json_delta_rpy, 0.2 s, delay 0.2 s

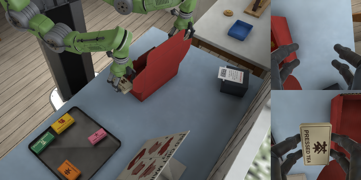R 486 46 126, 0 -1 -100, -16 99 -1, 50, tips 18 -33 146, 18 33 147, -18 33 147, -18 -33 146. L 415 440 127, 0 0 -100, 0 100 0, 68, tips 19 42 147, 18 -41 147, -18 -42 147, -18 42 147. Base. Camera 1072 -293 976, -49 34 -80, 56 83 1

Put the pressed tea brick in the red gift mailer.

{"right": {"position": {"x": -10.1, "y": 45.2, "z": -20.4}, "grip": 0.28}}
